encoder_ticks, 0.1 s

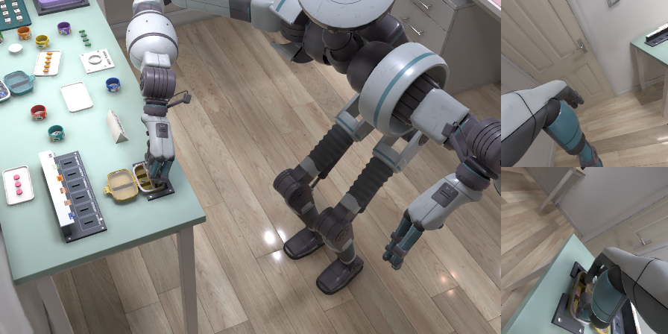R joints 120 66 -91 129 67 -45 -9, 654 -160 825, 36 -9 -93, 31 95 3, 11, tips 24 36 133, 26 81 135, 8 54 94. L joints -10 71 92 132 94 -98 24, 421 511 1088, 0 0 -100, -100 0 0, 119, tips 21 14 152, 30 -130 154, 6 -130 154. Torso joints 286. Base. Camera 1146 822 2066, -44 -50 -74, -79 62 4
3409,2796,1014,3512,2816,1533,1950,11,24,36,133,26,81,135,8,54,94,1930,2859,3096,3553,3119,936,2319,119,21,14,152,30,-130,154,6,-130,154,286,0,0,2048

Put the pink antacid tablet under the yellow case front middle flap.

3432,2794,1030,3512,2855,1511,1941,11,24,36,134,26,80,135,8,54,94,1930,2860,3096,3553,3119,936,2319,119,21,14,152,30,-130,154,6,-130,154,286,0,0,2048
